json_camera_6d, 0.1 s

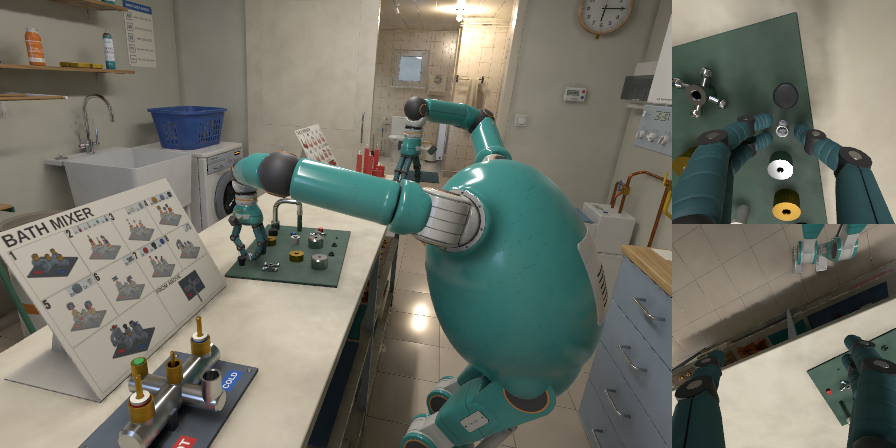R 236 -134 1347, -4 94 34, -58 25 -78, 126, tips 0 -75 146, 12 74 147, -12 74 147. L -246 82 1179, -1 95 31, -93 -12 35, 23, tips 0 20 145, 12 -20 146, -12 -20 146. Base. Camera 501, 5 -94 -33
{"right": {"position": [0.236, -0.134, 1.347], "rotation": [0.815, 0.226, -0.534, -0.578, 0.252, -0.776], "gripper": 0.126, "thumb": [0.000, -0.075, 0.146], "index": [0.012, 0.074, 0.147], "middle": [-0.012, 0.074, 0.147]}, "left": {"position": [-0.246, 0.082, 1.179], "rotation": [-0.374, 0.282, -0.884, -0.927, -0.124, 0.353], "gripper": 0.023, "thumb": [0.000, 0.020, 0.145], "index": [0.012, -0.020, 0.146], "middle": [-0.012, -0.020, 0.146]}, "base": [0.000, 0.000, 0.000]}

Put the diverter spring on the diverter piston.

{"right": {"position": [0.236, -0.134, 1.347], "rotation": [0.815, 0.226, -0.534, -0.578, 0.252, -0.776], "gripper": 0.126, "thumb": [0.000, -0.075, 0.146], "index": [0.012, 0.074, 0.147], "middle": [-0.012, 0.074, 0.147]}, "left": {"position": [-0.246, 0.082, 1.179], "rotation": [-0.374, 0.282, -0.884, -0.927, -0.124, 0.353], "gripper": 0.014, "thumb": [0.000, 0.015, 0.145], "index": [0.012, -0.016, 0.146], "middle": [-0.012, -0.015, 0.146]}, "base": [0.000, 0.000, 0.000]}
